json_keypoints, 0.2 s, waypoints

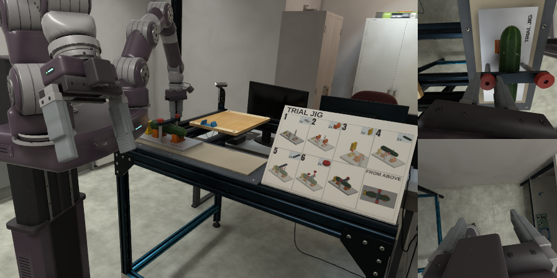R 337 -374 326, 39 -26 -88, -24 -95 17, 94. L 55 611 128, 2 1 -100, -51 -86 -1, 30. Base. Camera 593 -723 477, -26 92 -31, 96 28 4
{"right": {"points": [290.4, -343.0, 432.1, 350.9, -319.8, 316.1, 323.5, -428.7, 336.1]}, "left": {"points": [52.4, 609.9, 248.2, 41.8, 589.1, 127.9, 67.3, 632.1, 128.6]}, "base": [0.0, 0.0, 0.000]}

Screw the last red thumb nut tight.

{"right": {"points": [289.8, -343.1, 432.4, 350.2, -319.8, 316.4, 322.8, -428.6, 336.3]}, "left": {"points": [52.5, 610.5, 248.3, 37.3, 601.0, 128.0, 71.3, 622.0, 128.7]}}
